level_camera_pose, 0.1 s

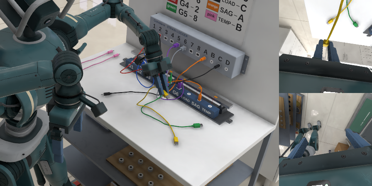R -116 679 763, 0 100 0, -24 0 -97, 110. L 168 882 1318, 35 84 -42, 78 -1 63, 15. Base. Camera 1090, 5 56 82, 100 -8 0
R471670441500600500476500403110 L542721580535584458578499563015 B500500500

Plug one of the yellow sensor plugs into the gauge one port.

L538718587536589473559500580000
